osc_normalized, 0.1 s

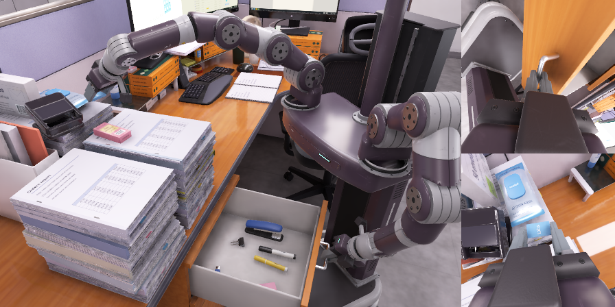R 687 -344 579, 36 -62 -70, -86 -50 0, 49. L 151 164 126, 20 -57 -79, 59 -58 57, 10. Camera 720 677 1008, -34 -75 -57, -91 42 0

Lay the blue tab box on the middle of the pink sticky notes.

[0.001, 0.004, 0.003, 0.000, 0.000, 0.000, 0.17, 0.000, 0.000, 0.000, 0.000, 0.000, 0.000, 1.00]
